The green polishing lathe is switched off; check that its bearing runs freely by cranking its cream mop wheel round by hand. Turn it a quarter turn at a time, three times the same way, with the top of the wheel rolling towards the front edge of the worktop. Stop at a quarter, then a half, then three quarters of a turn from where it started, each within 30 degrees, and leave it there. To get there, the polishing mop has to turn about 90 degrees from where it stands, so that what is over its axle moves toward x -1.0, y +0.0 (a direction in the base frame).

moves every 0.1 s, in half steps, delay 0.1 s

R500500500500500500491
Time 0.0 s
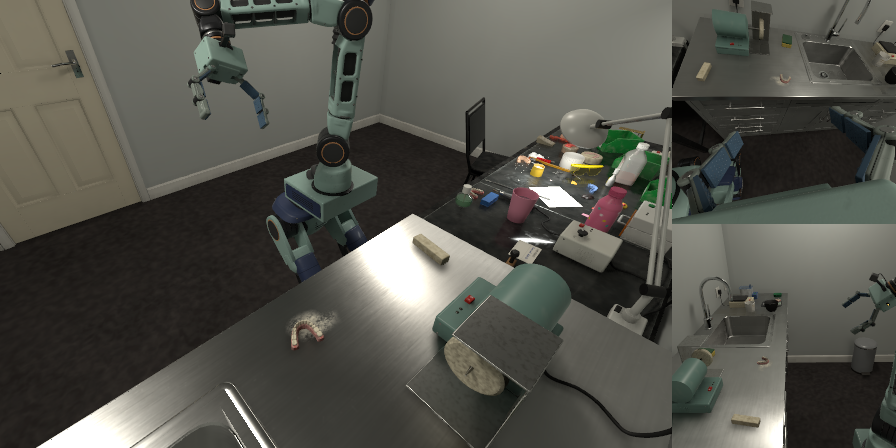C537 R446567430530567432435462434138e510523501

R507500491501500498500
R521500476502500497482
R540502455504502498500
R554504438505502497490
R565504427507502495500
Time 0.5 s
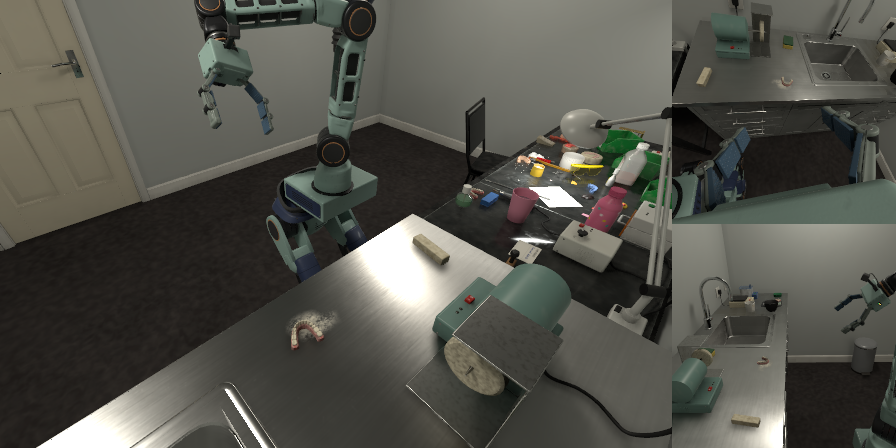C537 R454567421531569434434465433114e513524501

R569504419507502495488e521504496
R574504416507502495500e518504494
R575506414505502494487e509502495
R575506414505502494500e500500497
R574506416504502495488e491498495
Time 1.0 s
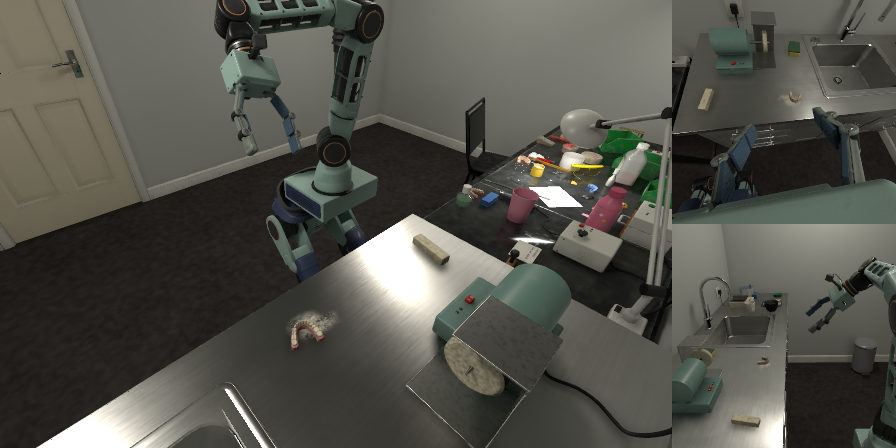C537 R476569396534572439431475432091e516524500

R575508414504502495500e479496494
R574508413505502494488e467496490
R573510415505502494500
R571512413504502495487
R573512415505502497500
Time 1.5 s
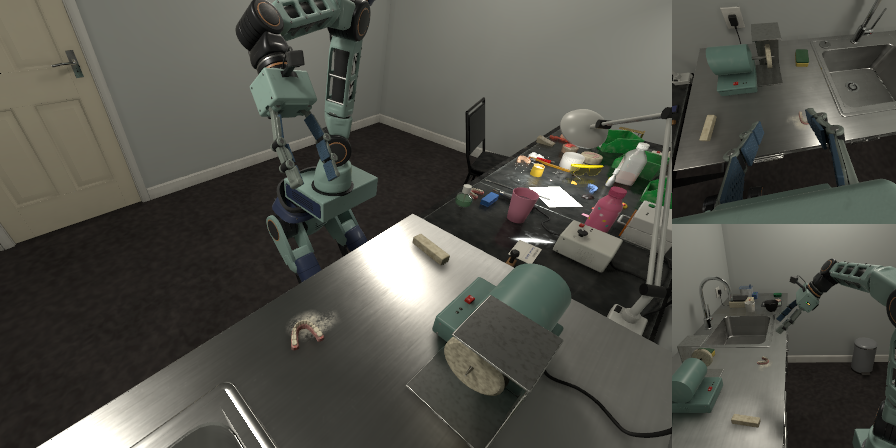C537 R497572373537574443429482431067e503523497

R574512413505502494488
R574512413502502494500
R574514413502502494488
R577518413504502495500
R575524411505502494488
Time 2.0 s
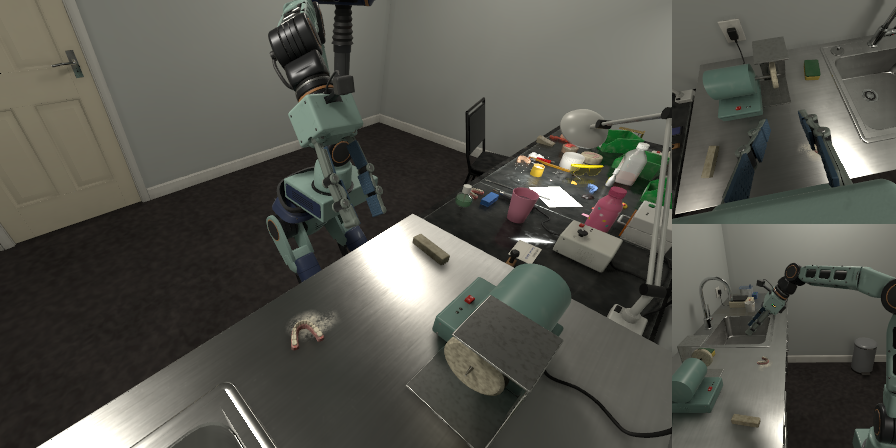C537 R516575353540575447428489431049e479529478

R575530411505504494500e489544394
R570534415504504495500e504548398
R562536424504502495500e515546410
R553538440504502495500e519540428
R536532457504502495500
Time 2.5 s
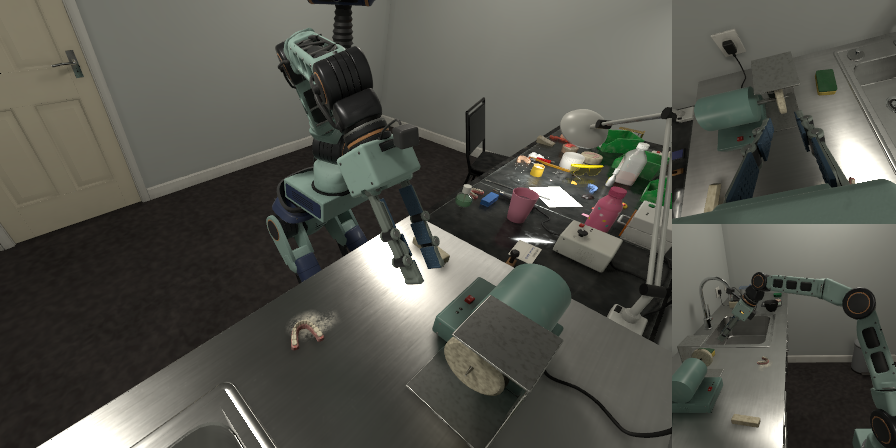C537 R535585332543576451426498432040e481541452

R521526471504502495500
R511518483
R503510492498502499500
R500502500
hold
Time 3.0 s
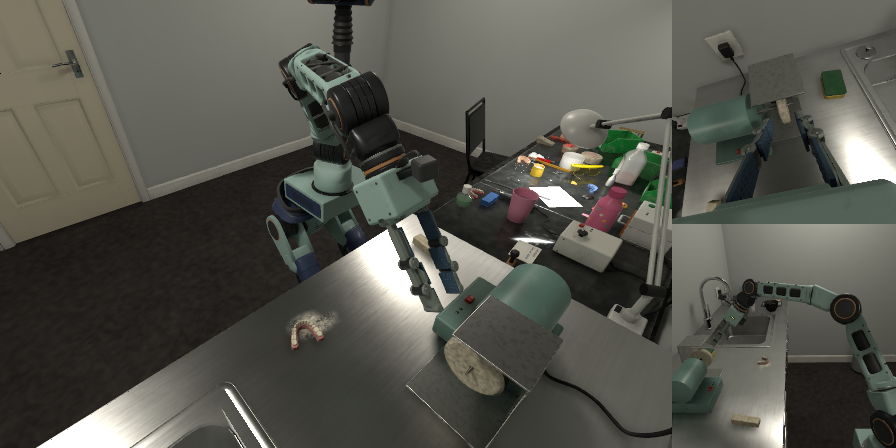C537 R538587329544575451426500433040e482544447

hold
R508512493
R519530482
R531550471
R540564463500502500500
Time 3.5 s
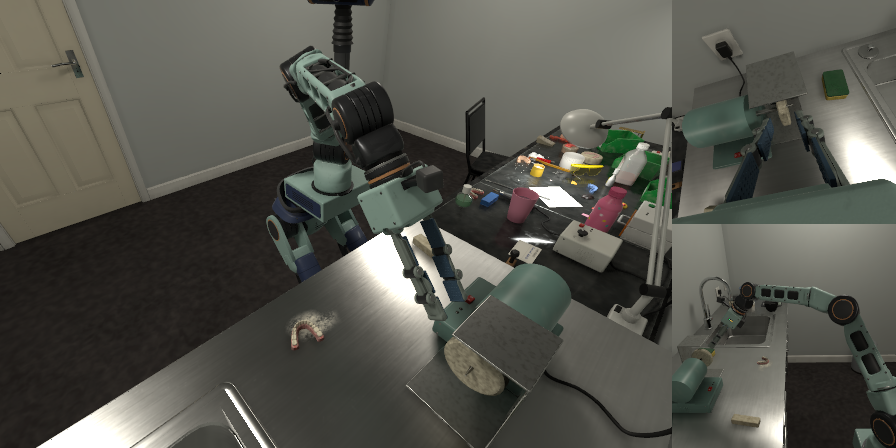C537 R541593325544575451426500433040e484547443

R540564463
R532554466
R517532478
R507512491
hold
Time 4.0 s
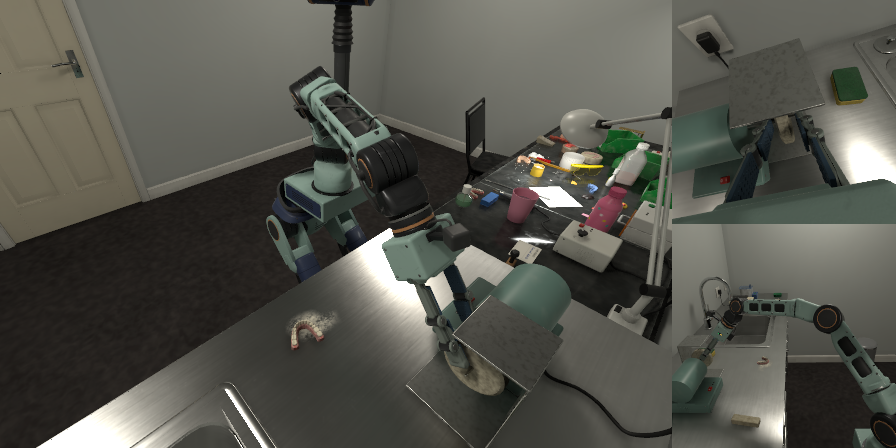C537 R548605318544576451425500434040e489554435

R499498502500500500474
R500500500
hold
hold
hold
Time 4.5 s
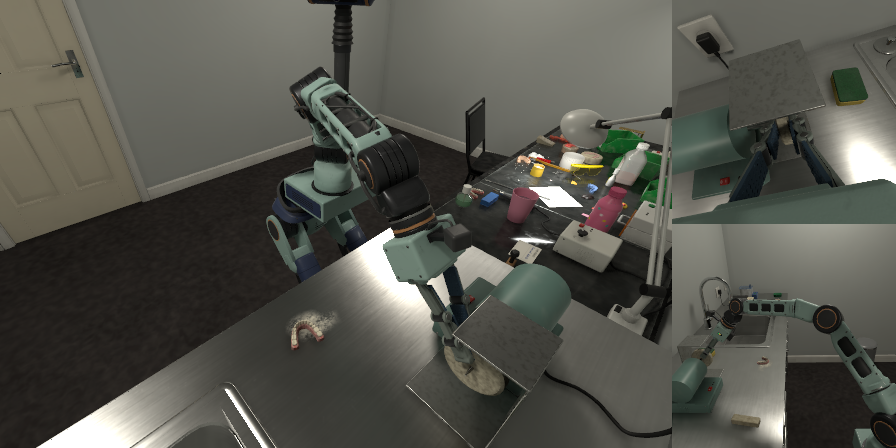C537 R548605318544576451425500434018e489554435

hold
R500500503500500500494
R499504504498500499500
R495510509495500496500
R492518514492500494500e464486520
R488528519492500491500e455490521
